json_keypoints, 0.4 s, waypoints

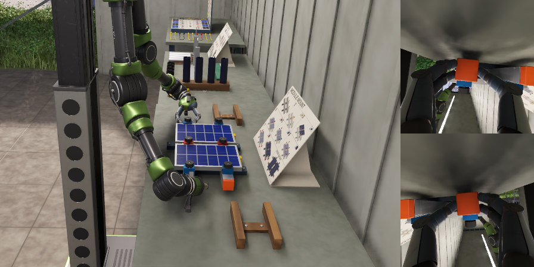R 314 -280 43, 0 86 -52, -100 0 0, 34, tips 0 -25 144, 12 26 146, -12 26 146. L 312 287 43, 0 -85 -52, 100 0 -1, 34, tips 0 25 144, 12 -25 146, -12 -26 146. Base. Camera 264 -1612 845, 5 91 -41, 100 -4 5
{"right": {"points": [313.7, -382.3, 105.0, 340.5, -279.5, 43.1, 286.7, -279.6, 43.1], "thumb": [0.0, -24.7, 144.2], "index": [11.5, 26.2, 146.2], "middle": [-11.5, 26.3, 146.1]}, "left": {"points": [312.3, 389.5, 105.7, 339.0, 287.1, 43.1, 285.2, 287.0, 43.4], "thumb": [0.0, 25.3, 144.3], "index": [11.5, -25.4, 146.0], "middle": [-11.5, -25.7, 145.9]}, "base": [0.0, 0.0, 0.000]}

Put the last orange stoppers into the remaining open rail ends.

{"right": {"points": [312.1, -369.2, 106.1, 332.1, -266.8, 43.6, 292.7, -266.8, 43.5], "thumb": [0.0, -2.5, 135.5], "index": [11.5, 5.5, 140.1], "middle": [-11.5, 6.6, 140.1]}, "left": {"points": [311.3, 377.5, 106.3, 331.4, 275.4, 43.4, 292.1, 275.3, 43.3], "thumb": [0.0, 2.2, 135.3], "index": [11.5, -3.7, 138.2], "middle": [-11.5, -5.9, 139.1]}, "base": [-0.3, 0.2, 0.000]}
